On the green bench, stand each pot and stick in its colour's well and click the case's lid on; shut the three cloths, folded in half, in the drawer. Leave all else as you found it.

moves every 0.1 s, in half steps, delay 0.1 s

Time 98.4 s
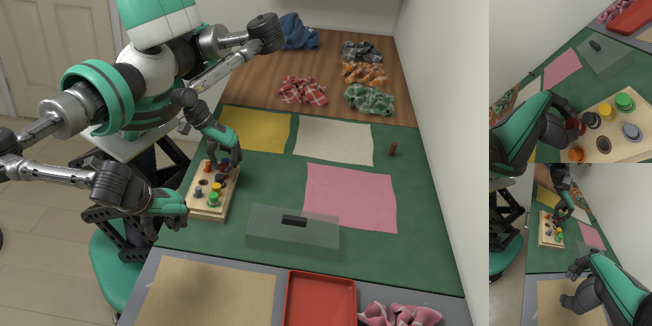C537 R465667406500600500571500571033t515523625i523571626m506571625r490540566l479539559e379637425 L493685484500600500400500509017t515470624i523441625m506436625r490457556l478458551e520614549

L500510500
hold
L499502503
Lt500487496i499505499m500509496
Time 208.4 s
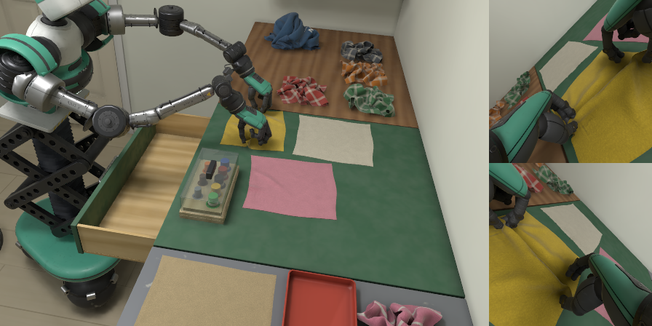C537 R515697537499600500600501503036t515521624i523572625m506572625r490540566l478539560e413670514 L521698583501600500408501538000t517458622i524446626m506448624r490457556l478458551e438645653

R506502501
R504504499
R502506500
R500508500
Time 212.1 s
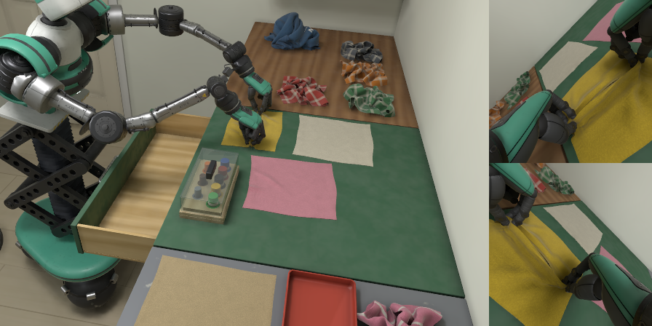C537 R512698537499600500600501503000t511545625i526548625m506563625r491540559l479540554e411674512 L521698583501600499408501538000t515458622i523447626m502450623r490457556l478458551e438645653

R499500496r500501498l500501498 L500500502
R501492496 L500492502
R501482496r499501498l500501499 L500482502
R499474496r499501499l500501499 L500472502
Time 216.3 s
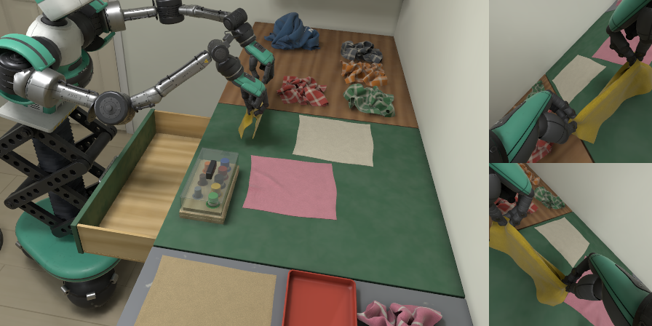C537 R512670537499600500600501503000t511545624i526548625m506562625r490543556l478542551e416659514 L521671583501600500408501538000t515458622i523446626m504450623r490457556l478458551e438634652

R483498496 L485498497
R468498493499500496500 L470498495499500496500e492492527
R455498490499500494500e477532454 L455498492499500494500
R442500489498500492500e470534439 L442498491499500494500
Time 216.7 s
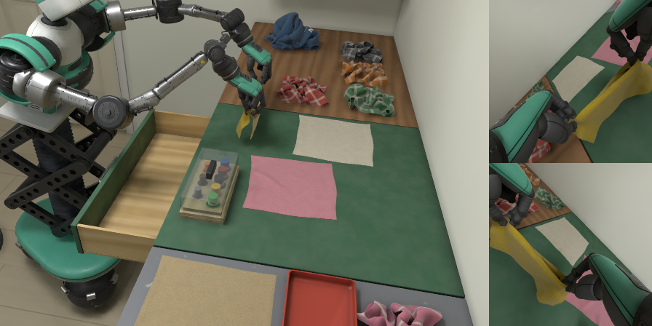C537 R508670536501600500600499503000t511545624i526548625m506562625r490543556l478542551e413665508 L517671583503600499408503538000t515458622i523446626m504450623r490457556l478458551e436633657

R434500488498500492500e466536442 L436498490499500494500
R432500489499500494500 L434498488500500492500
R431498487499498494500 L432498489500500492500
R431498487499498494500 L432498489499500494500
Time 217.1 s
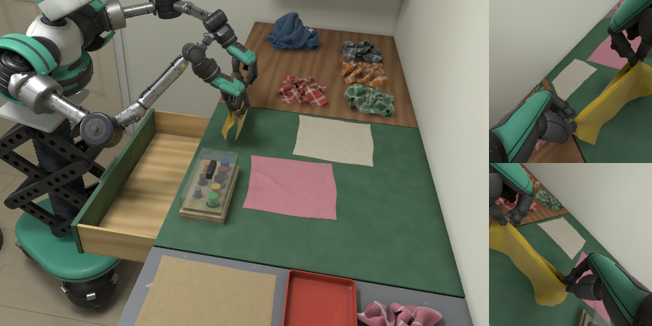C537 R497670534507600499600493502000t511545624i526548625m506562625r490543556l478542551e408670500 L506670580508600498408508538000t515458622i523446626m504450623r490457556l478458551e434632663

R431500487498500492500 L431498487499500494500
R431500487498500492500 L431498487498500492500
R431500487499500494500 L431498487498500492500e490492519
R431498487499500494500 L434500488498500492500e491490514
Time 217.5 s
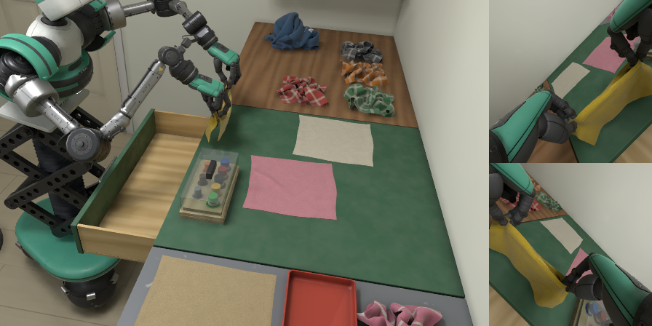C537 R482670531514599497599487503000t511546624i526548625m506562625r490543556l478542551e397679491 L490670577514599497409514538000t515458622i523446626m504450623r490457556l478458551e431632670

R432502489498500492500 L434504488501500494500
R436512488498498492500 L436512488500500492500
R442524491498498492500 L442522489498500492500
R457534493498500492500 L457534493498500492500
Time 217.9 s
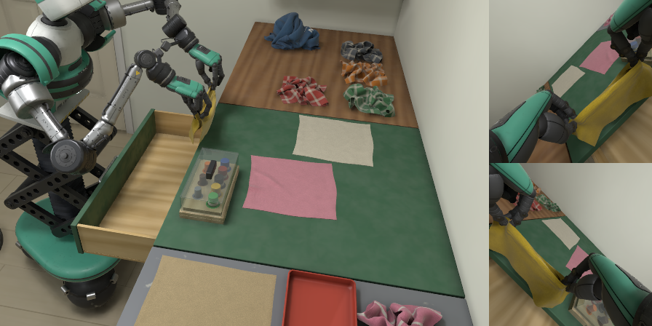C537 R470671529519598497598481503000t511546624i526548625m506562625r490543556l478542551e390683486 L479671575519598496409519538000t515458622i523446626m504450623r490457556l478458551e430631671

R470540496498500492500 L472540496498500492500
R483544498499500494500 L485544497498500492500
R489544498499500494500e455530500 L491546498499500494500e502516500
R494546499499500494500e458530503 L496548499499500494500e502516500
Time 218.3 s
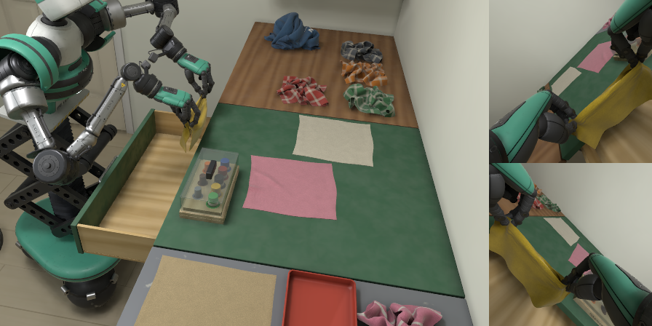C537 R464680527525597495597475503000t511546624i526548625m506562625r490543556l478542551e377691482 L472680574525597495411525537000t515458622i523446626m504450623r490457556l478458551e431636672

R496546501499500494500 L496548501501500494500
R496548501499500494500 L496548501501500494500
R498546500501498494500 L498544500499500494500
R498548498501500494500 L496546501499500494500
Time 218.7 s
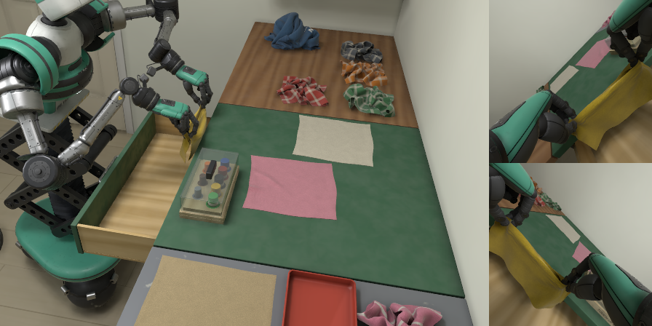C537 R463688527529596494596471503000t511546624i526548625m506562625r490543556l478542551e371694482 L472689574529596495412529537000t515458622i523446626m504450623r490457556l478458551e431639671

R496546499498500492500 L496546501499500494500
R496546501498500492500 L496548501499500494500e502522498
R496546499499500494500 L498546500498500492500e503520493
R498542498499500494500 L498542500
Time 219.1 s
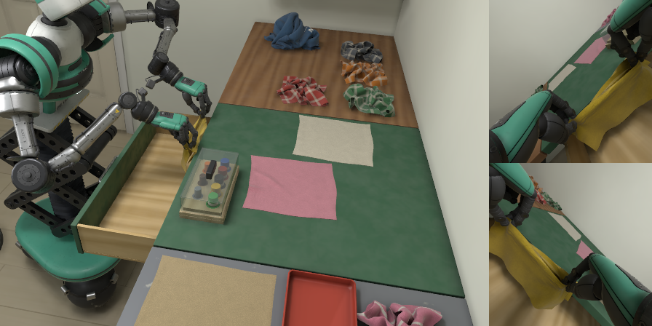C537 R463698527534594494594467504000t511546624i525548625m506562625r490543556l478542551e362697481 L471699574533594494413533537000t515458622i523446626m504450623r490457556l478458551e431645671

R498536498 L498536500499500494500
R498524500499500496500 L498526500
R498520500 L498516500
R502514498
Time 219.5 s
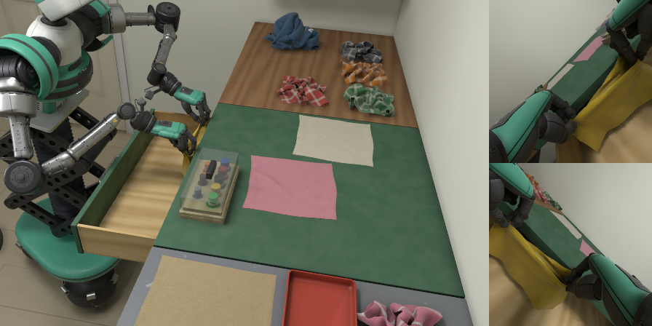C537 R462705527537593493593463504000t511546624i525548625m506562624r490543556l478542551e357698482 L471706574537593493415537537000t515458622i523446626m504450623r490457556l478458551e432649670

L502502500
hold
Rm499488495
hold
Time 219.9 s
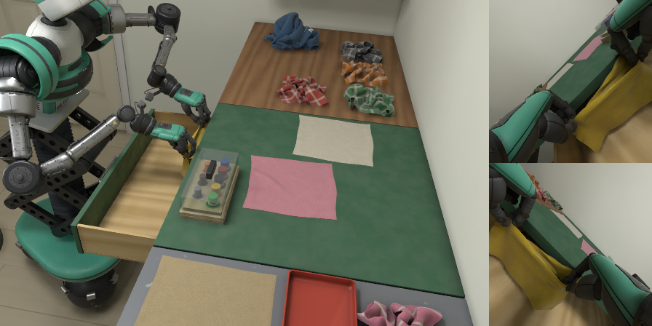C537 R462707527537593493593463504000t511546624i525548625m506562624r490543556l478542551e356698482 L471707573537593493415537537000t515458622i523446626m504450623r490457556l478458551e432649670

hold
hold
hold
hold
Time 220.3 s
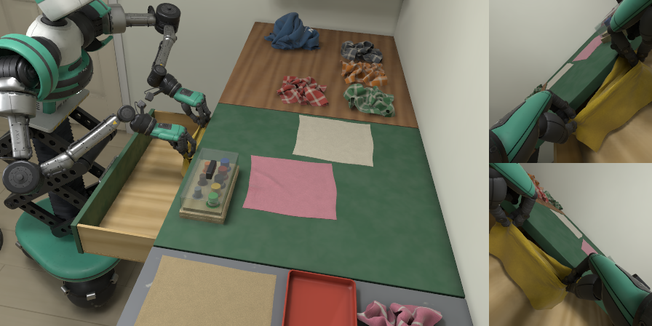C537 R462707528537593493593463505000t511546624i525548625m506562625r490543556l478542551e356698482 L471707573537593493415537537000t515458622i523446626m504450623r490457556l478458551e432649670

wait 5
R502500498
hold
hold
hold
hold
L498500500
R498500498 L496500501
R494500499 L492500502
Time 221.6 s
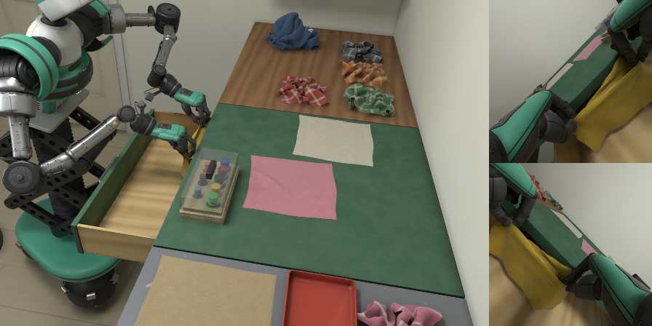C537 R462707528537593493593463505000t511546624i525548625m506562625r490543556l478542551e356698482 L470707574537593493415537537000t515458622i523447626m504450623r490457556l478458551e432649670

R490500500500500502500 L488502503500500502500
R484500504501500504500 L485502505
R482500504 L483502506500500502500
R482500502501500504500 L482502504501500504500
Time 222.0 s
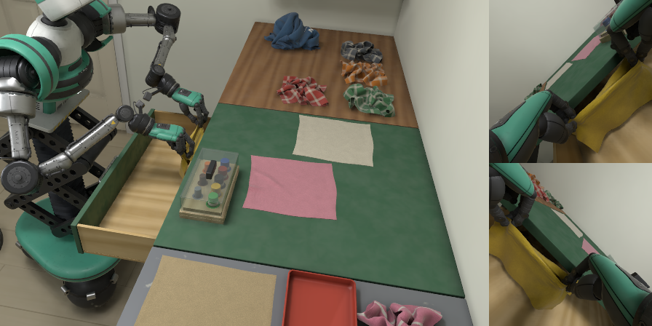C537 R460707528536593494593464504000t511546624i525548625m505562625r490543556l478542551e355698481 L468708574536593493414536537000t515458622i523446626m504450623r490457556l478458551e431650670

R482502502 L482504502
R482504502501500504500 L482504504501500504500
R482506504501500506500 L482506504501500506500
R482506504501500506500 L484506504501500506500e500494500
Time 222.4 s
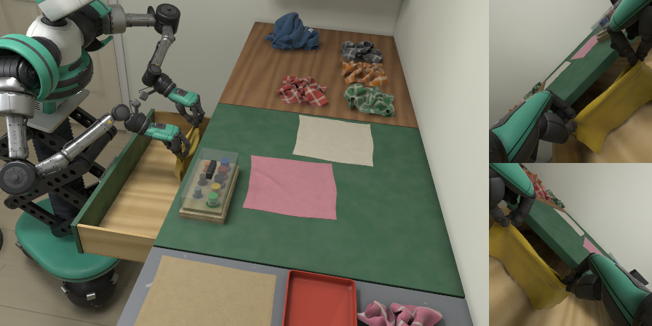C537 R456708528534594494594466504000t511546624i525548625m505562625r490543556l478542551e353698481 L465709575534594493413534537000t515458622i523446626m504450623r490457556l478458551e431650671

R484506502501500506500 L484506504501500506500
R484506502501500506500 L484506504501500506500
R484508502499500506500 L484508504501500506500
R486508503499500506500 L486508503501500506500
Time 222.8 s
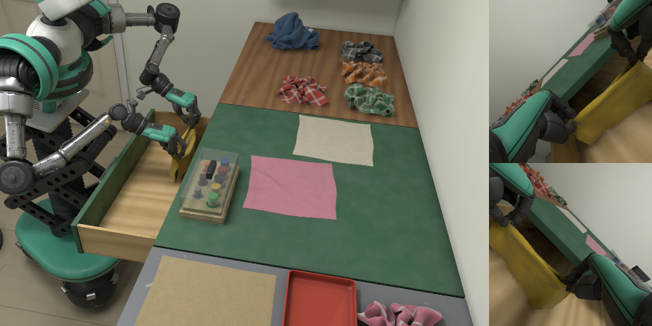C537 R453709529530595495595470503000t511546624i525548625m505562625r490543556l478542551e351698480 L461710575529595494412529537000t515458622i523446626m504450623r490457556l478458551e431650671

R488506503501500506500 L488506503501500506500
R492504502 L492504502
R494502499500500502500 L494502501500500502500
hold
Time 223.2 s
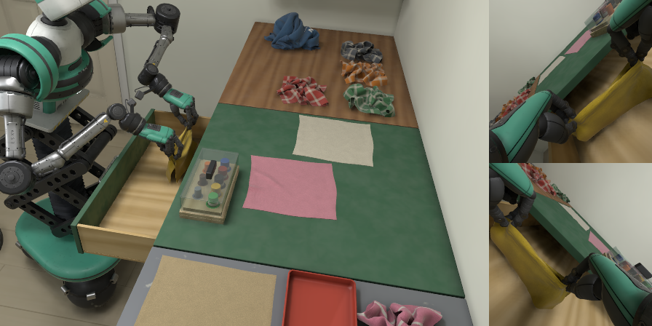C537 R450711530526596495596474503000t511546624i525548625m505562625r490543556l478542551e350698480 L458712576526596495411526538000t515458622i523446626m504450623r490457556l478458551e431650671

hold
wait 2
R498500500500500502500 L498500500
R496502501 L496502501500500502500
R492504502500500502500 L492504502501500504500
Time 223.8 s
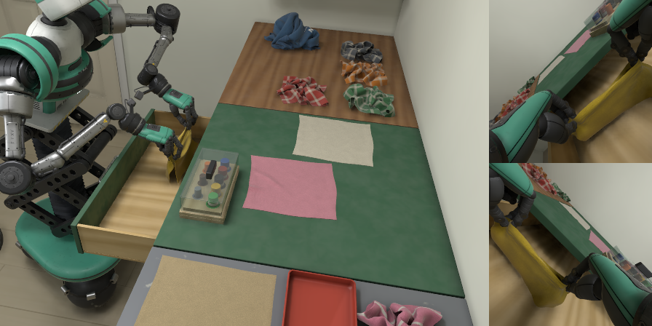C537 R450711530525597496597475503000t511546624i525548625m505562625r490543556l478542551e350698480 L458712576526597495411525538000t515458622i523446626m504450623r490457556l478458551e431650671

R488506501501498504500 L490506502501500504500
R486508501501498506500 L486508503501500504500
R484510502501500506500 L484510504501500506500
R482510504499500506500 L482510504501500506500
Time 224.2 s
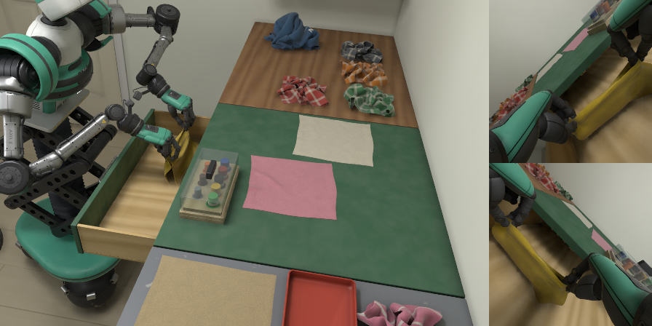C537 R447713530522597496598478503000t511546624i525548625m505562625r490543556l478542551e349697480 L455714576522597496410522538000t515458622i523446626m504450623r490457556l478458551e431651672

R482510504499500506500 L482510504501500506500
R484510502501500506500 L484510504501500506500
R484512502501500506500 L484510504502500508500
R484512502502500508500 L484512504502500508500e502498500
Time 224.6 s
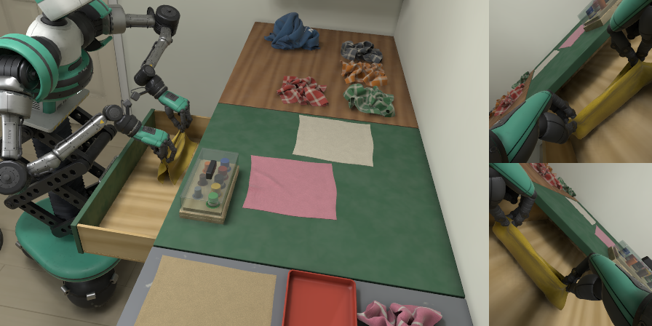C537 R443715531518598497598482503000t511546624i525548625m505562625r490543556l478542551e347697479 L452716577517598497409517538000t515458622i523446626m504450623r490457556l478458551e430652672

R484512504502500508500 L486514503502500508500e502498500
R486512503502500508500 L488514503501500506500
R488512501502500508500 L488514503502500508500
R488516501502500508500 L486514503500500508500
